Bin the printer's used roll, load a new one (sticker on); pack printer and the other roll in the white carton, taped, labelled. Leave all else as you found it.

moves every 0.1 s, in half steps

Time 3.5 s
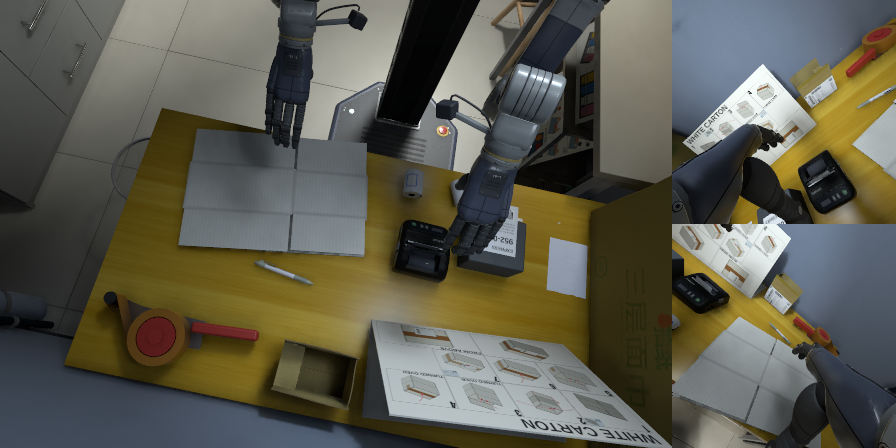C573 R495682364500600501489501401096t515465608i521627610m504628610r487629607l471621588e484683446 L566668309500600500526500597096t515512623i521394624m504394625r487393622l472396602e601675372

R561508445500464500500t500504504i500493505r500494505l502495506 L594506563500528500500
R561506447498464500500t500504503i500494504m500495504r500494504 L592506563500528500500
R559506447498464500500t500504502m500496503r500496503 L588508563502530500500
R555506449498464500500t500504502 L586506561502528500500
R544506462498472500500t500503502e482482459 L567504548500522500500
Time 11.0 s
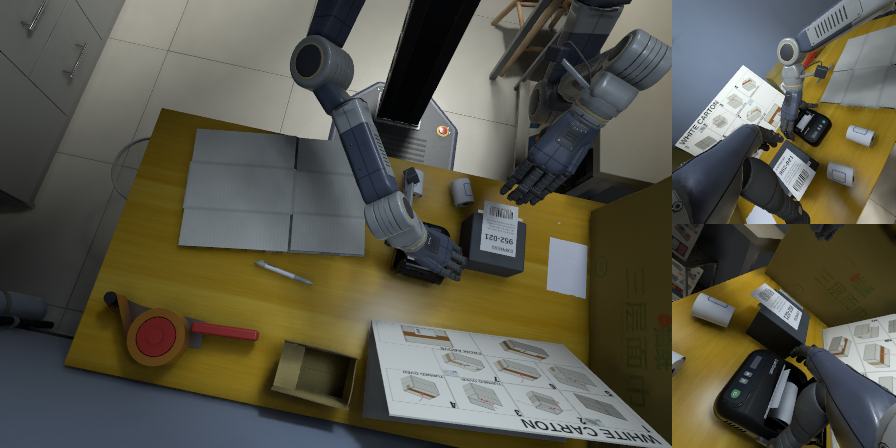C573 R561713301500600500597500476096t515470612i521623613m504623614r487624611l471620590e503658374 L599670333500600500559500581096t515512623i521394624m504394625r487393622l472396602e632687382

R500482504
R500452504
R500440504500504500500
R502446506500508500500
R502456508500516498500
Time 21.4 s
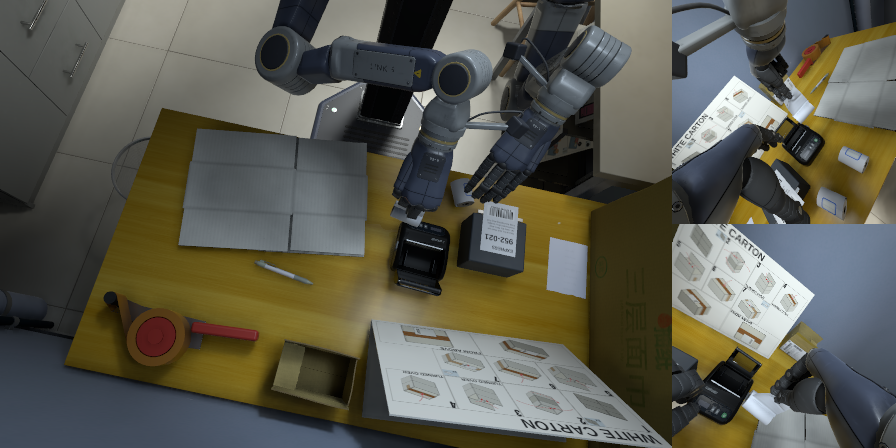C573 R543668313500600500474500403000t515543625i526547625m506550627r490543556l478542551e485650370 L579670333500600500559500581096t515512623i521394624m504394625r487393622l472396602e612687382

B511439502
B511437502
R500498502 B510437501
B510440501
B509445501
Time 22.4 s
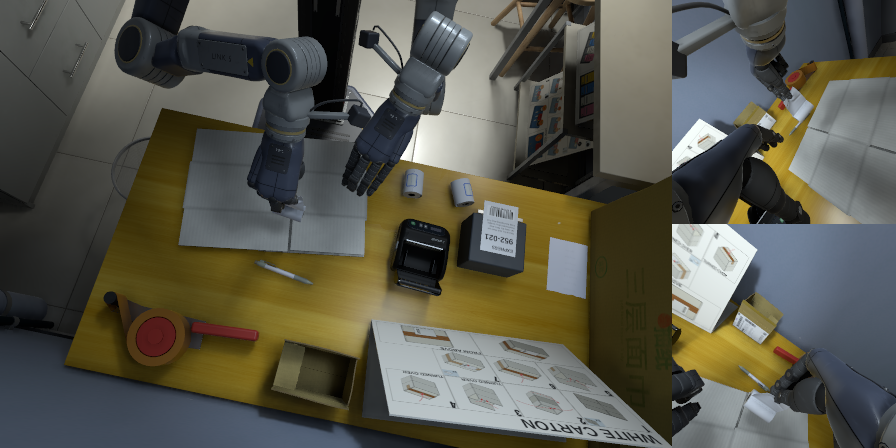C573 R489668314501600500475500403000t515543625i526547625m506550627r490543556l478542551e432650371 L524670335500600500559500581096t515512623i521394624m504394625r487393622l472396602e558687384

hold
B500500500
hold
hold
hold
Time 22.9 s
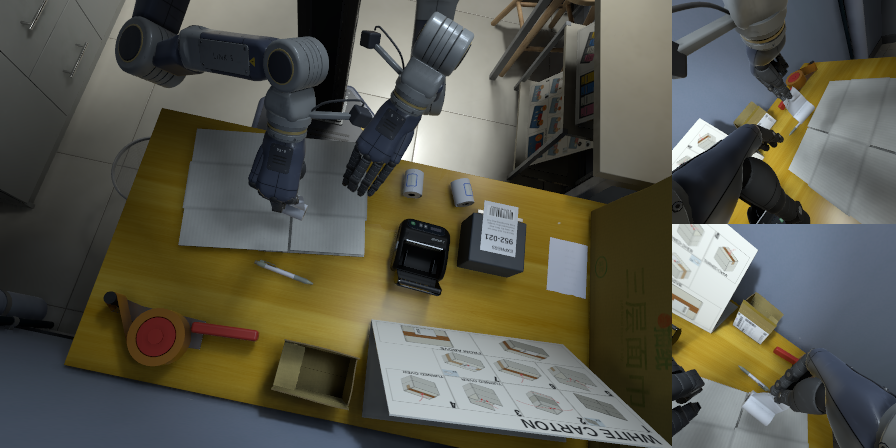C573 R490668314500600500475500403000t515543625i526547625m506550627r490543556l478542551e432650370 L525670335500600500559500581096t515512623i521394624m504394625r487393622l472396602e558687384

hold
hold
hold
hold
hold
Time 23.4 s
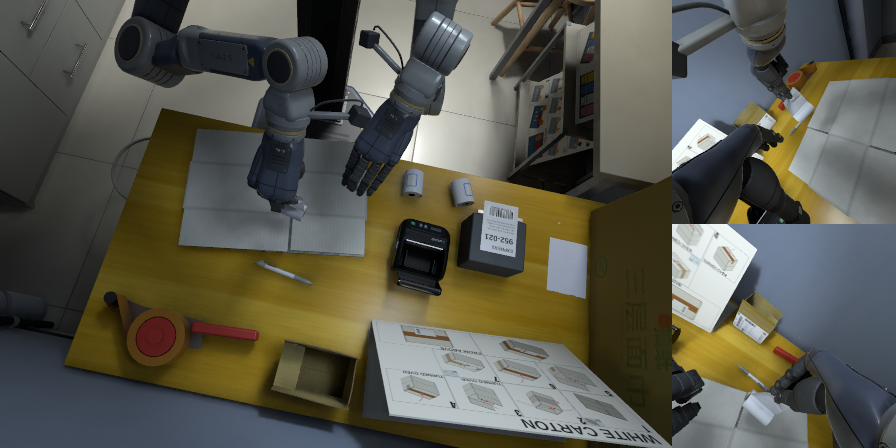C573 R490668314500600500475500403000t515543625i526547625m506550627r490543556l478542551e431650371 L525670335500600500559500581096t515512623i521394624m504394625r487393622l472396602e558687384

R463500526500502500500
R429502550500506500500
R415502559500508500500
R415502559500508500500e434528546
R415502559500506500500e435524550
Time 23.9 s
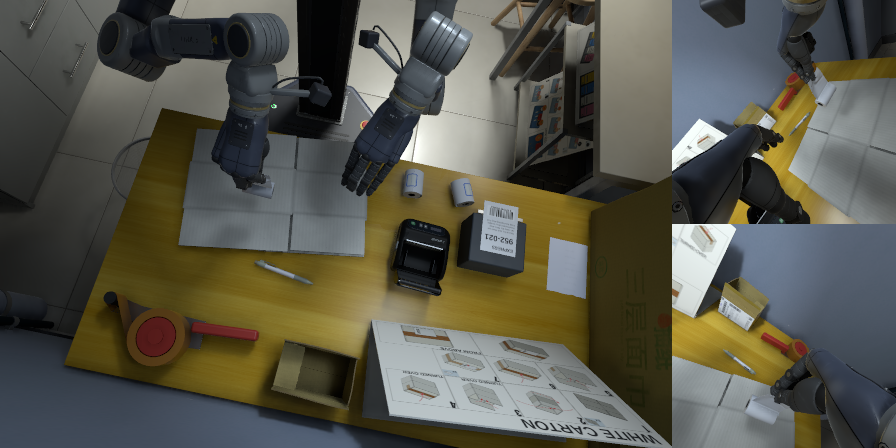C573 R473669325500600500470500404000t515543625i526547625m506550627r490543556l478542551e419656379 L525670335500600500559500581096t515512623i521394624m504394625r487393622l472396602e558687384

R417502559500506500500e441526555
R417504557502508500500e445526559
R417504557502508502500
R417502559500506502500
R417502559500506502500e454520577
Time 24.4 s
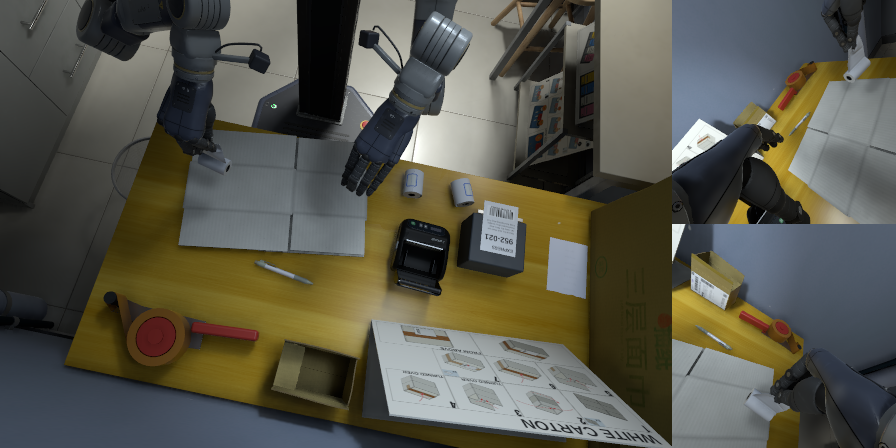C573 R450670340500600500464500407000t515543625i526547625m506550627r490543556l478542551e403664396 L525670335500600500559500581096t515512623i521394624m504394625r487393622l472396602e558687384

R419502557502508500500e440498581
R419502557502508500500e427474590
R417502557500506502500e428466602
R417502557500506500500e452484611
R419502559502508500500e478506611
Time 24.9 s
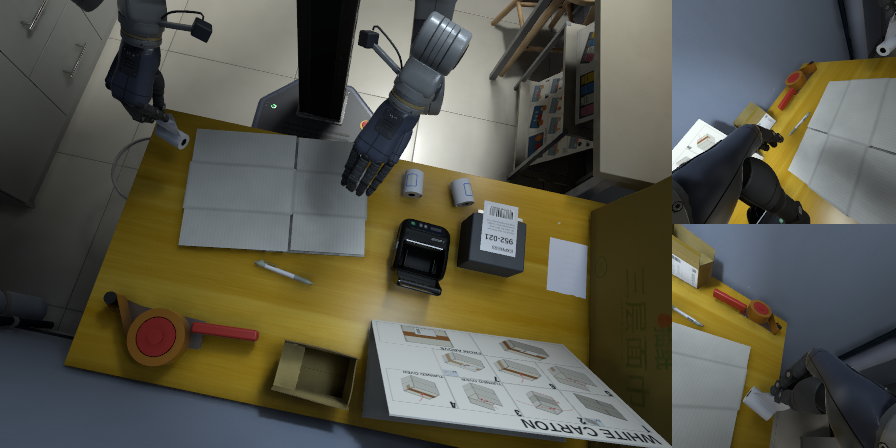C573 R427671356500600500458500409000t515543625i526547625m506550627r490543556l478542551e387661424 L524670335500600500559500581096t515512623i521394624m504394625r487393622l472396602e558687384

R419502557502508500500e498516608
R419502557500508502500e510518610
R419502557500508502500e520518605
R419502557500506500500e533520594
R417502557500506500500e543526582
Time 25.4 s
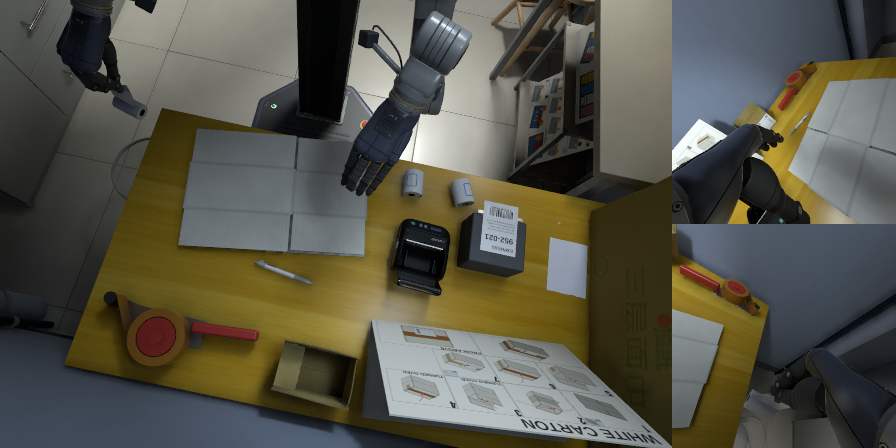C573 R404672371500600500452500412000t515544625i526547625m506550627r490543556l478542551e391666453 L524670335500600500559500581096t515512623i521394624m504394625r487393622l472396602e558687384

R419502559500508502500
R419502557500508502500
R419502557500508500500e546528532
R419502557502508500500e546540507
R419504557502508502500e539538490
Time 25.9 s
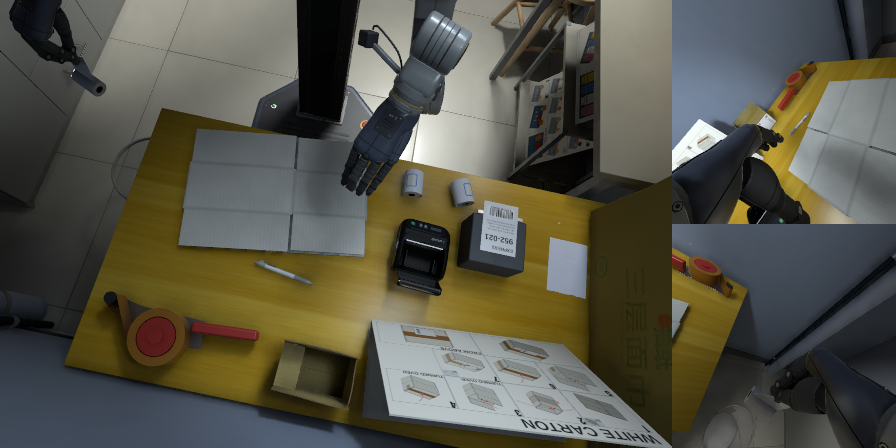C573 R381673386500600500446500416000t515544625i526547625m506550627r490543556l478542551e404673465 L524670335500600500559500581096t515512623i521394624m504394625r487393622l472396602e558687384

R421506554500508502500e531534484
R431516550500506502500e529530480
R440526543500506502500e529528480
R454540535e535530478
R465554526e544536470
